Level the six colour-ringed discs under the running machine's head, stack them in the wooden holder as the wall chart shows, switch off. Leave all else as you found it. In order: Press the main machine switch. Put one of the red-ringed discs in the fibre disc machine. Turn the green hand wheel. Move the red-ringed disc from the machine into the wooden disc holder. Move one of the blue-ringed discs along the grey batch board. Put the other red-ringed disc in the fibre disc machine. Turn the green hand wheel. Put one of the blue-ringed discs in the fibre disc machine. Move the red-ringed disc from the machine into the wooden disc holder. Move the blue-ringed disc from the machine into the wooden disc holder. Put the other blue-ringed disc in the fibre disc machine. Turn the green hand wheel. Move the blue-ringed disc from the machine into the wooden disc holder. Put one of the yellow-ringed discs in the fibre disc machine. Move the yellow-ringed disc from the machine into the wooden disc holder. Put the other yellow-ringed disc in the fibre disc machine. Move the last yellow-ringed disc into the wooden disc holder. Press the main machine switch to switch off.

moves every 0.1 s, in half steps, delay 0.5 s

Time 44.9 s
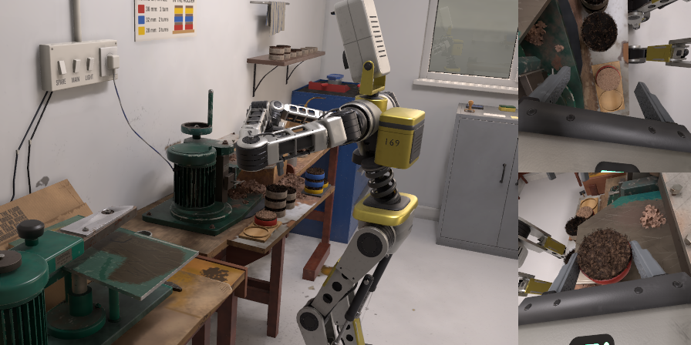C518 R511638758481554418403500522074e593619808 L515640695517597519574500432100e500603614

hold
hold
hold
hold
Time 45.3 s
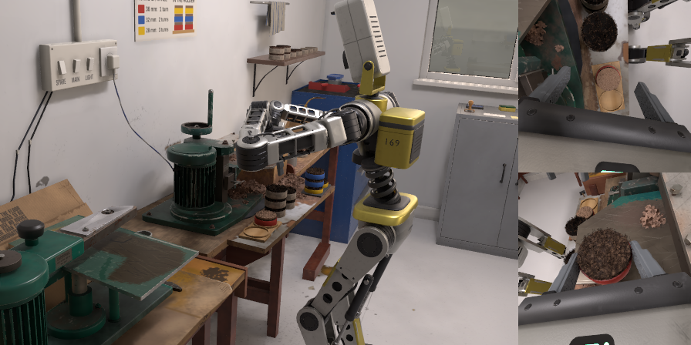C518 R511638758481554418403500522074e593619808 L515640695517597519574500432100e500603614

hold
R500518500 L496460507504486500500
R500534500 L490418512508472498500
R500530500 L482410524508466498500
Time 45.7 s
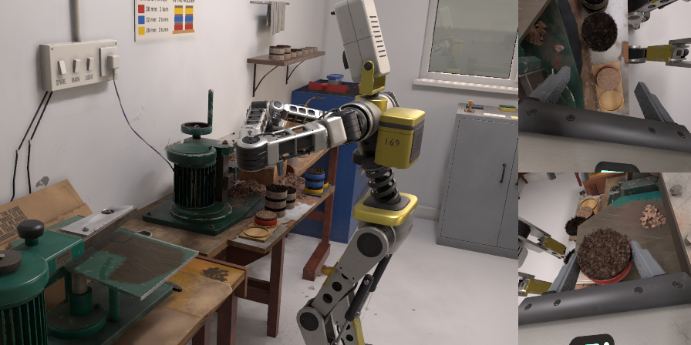C518 R511638758481554418403500522074e593619808 L515640695517597519574500432100e500603614

R500514500500500500510 L471418538508466498460
R500506500 L458426547508468498500
R500502500499500502500 L451430552510468499500e483468539
R500500500485500505500 L442436551510466499500
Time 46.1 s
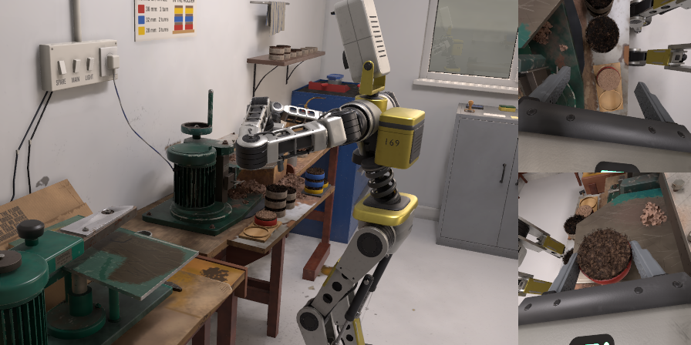C518 R511642758481554418402500522074e593620807 L514631696516596524580502440100e500600614

R498496499470500507500 L434440548510466499500
R499498497464500508500 L429444545508466498500
R499498497464500508500 L425444543510466499500
R499500497464500508500 L424446542510468499500
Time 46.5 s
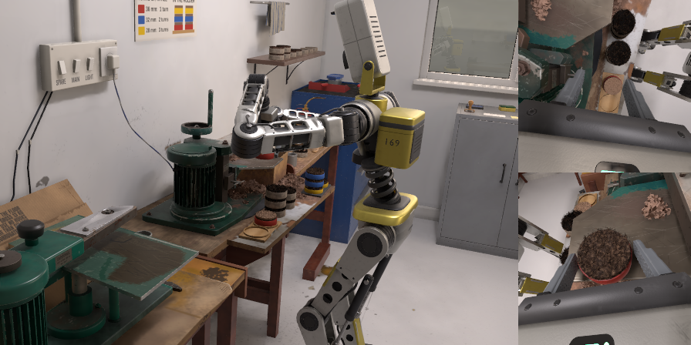C518 R511644758481554418402500522084e593621807 L505614706509594533593504463060e496594622

R498500496463500510500 L422446541510468499500
R499500494464500508500 L422448541510466499500
R498500496465500506500 L422448541510466499500
R487500501478504505500 L427458541509466501500
